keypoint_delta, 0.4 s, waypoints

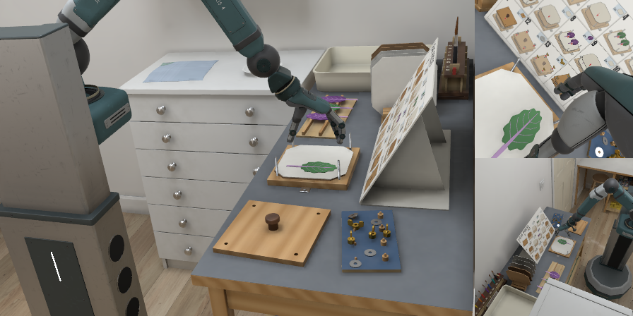R 117 600 1293, -5 100 5, 99 5 -9, 96, tips 15 -12 123, 21 106 124, 4 106 125. Base. Camera 711, -5 44 90, 99 12 0

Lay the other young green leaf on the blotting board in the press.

R508497534470459379448515477t500500501i500499500m500501500 B500500500
